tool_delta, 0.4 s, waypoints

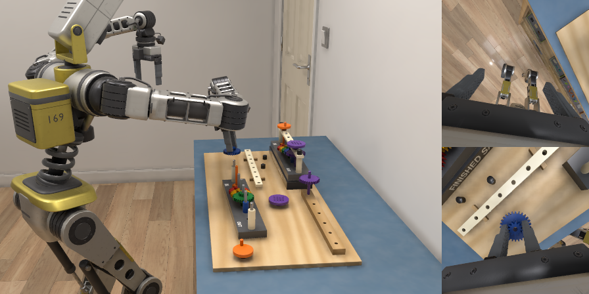R 30 521 1498, 16 98 -7, -42 1 -91, 25. L -267 320 1671, 0 100 0, 70 0 -71, 110. Base. Camera 610, 0 33 94, 100 1 0

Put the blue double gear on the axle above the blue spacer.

R547569462500500500475 L500500500 B500501500
